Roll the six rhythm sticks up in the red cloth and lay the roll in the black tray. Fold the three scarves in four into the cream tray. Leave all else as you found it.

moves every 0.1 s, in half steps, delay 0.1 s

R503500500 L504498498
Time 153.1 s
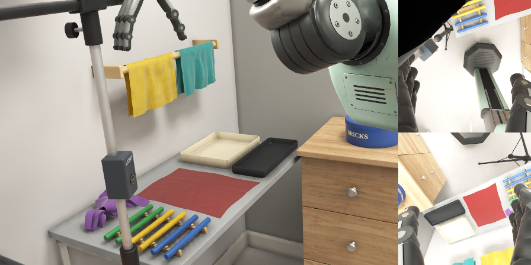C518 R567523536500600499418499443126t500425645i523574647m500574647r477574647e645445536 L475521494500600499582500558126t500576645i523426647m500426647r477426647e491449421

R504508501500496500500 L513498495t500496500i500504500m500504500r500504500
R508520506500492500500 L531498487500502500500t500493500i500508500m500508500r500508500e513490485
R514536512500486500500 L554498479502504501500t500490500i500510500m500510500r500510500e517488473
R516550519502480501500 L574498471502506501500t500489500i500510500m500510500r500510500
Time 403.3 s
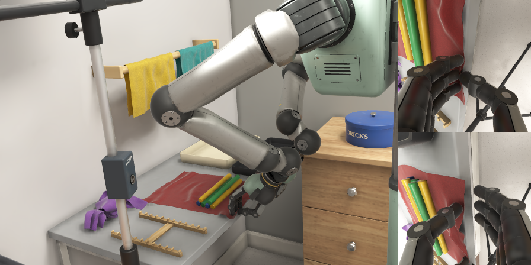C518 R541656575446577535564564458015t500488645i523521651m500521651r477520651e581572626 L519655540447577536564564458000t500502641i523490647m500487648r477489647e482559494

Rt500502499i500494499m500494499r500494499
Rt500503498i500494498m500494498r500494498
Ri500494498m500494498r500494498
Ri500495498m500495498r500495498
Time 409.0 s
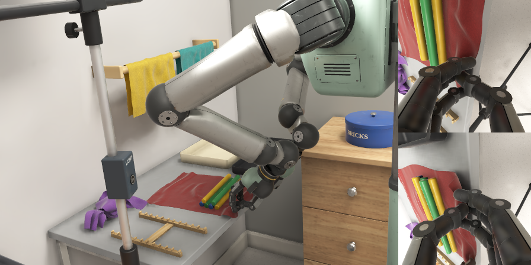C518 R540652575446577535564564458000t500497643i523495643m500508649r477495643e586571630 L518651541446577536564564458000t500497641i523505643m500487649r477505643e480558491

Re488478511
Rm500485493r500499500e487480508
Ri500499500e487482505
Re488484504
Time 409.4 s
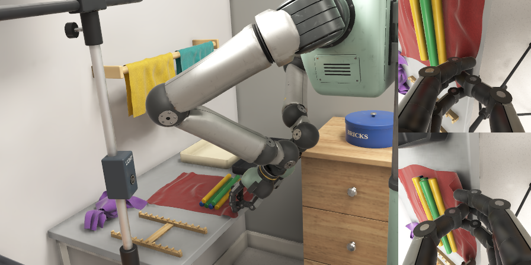C518 R540652575446577535564564457000t500498643i523495643m500509649r477495643e583567632 L518651541446577536564564458000t500497641i523505643m500487649r477505643e480558491

R499494502500500500500 L500496500
R495490504 L500492500498500499500
R490486508500500497500 L499490502498500496500
R484480508498500496500m500484494 L496486502498500496500
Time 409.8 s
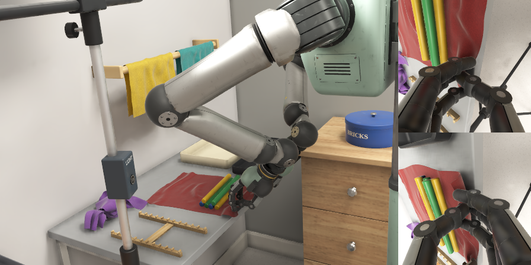C518 R539650576447577535564564457000t500498643i523494643m500509649r477494643e583565633 L518650541447577535564563457000t500497641i523505643m500487649r477505643e479558489

R483478510496500495500 L493484503498500496500
R482478512 L492484504498500496500
R481478513497500498500m500484493 L494484505498500496500
R478478511495500497500 L493484507498500496500
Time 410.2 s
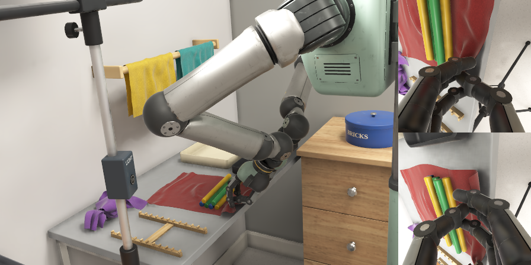C518 R535646579449579534566561456000t500498643i523494643m500509649r477494643e594569636 L516647543450580533567560456000t500497641i523505643m500487649r477505643e479560479

R479480505495500494500 L496486512497502493500
R480480511494500491500 L489484512494502491500
R480482511494500491500t500497501i500509503m500494497r500509503 L488482514495500489500
R479484512495500494500t500496501m500495497 L485484511495500489500
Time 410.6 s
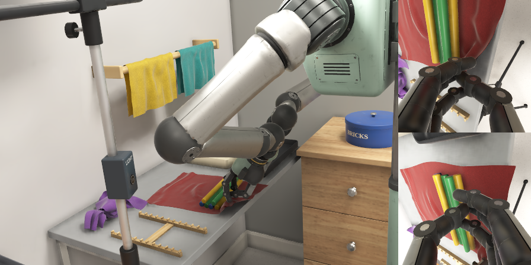C518 R531642581455584530570554453000t500498643i523494643m500509649r477494643e611580631 L514644545455584530570554453000t500497641i523505643m500487649r477505643e486569461

R478486517494500491500t500496501i500508503m500496498r500508503e560558425 L478488511494500491500
R477486518494500491500t500500499i500503501m500495498r500503501e550560408 L475488512493500493500
R482490519492502490500t500502499e532558395 L474488513493500493500
R482490519492502490500r500499500 L475490512492500490500
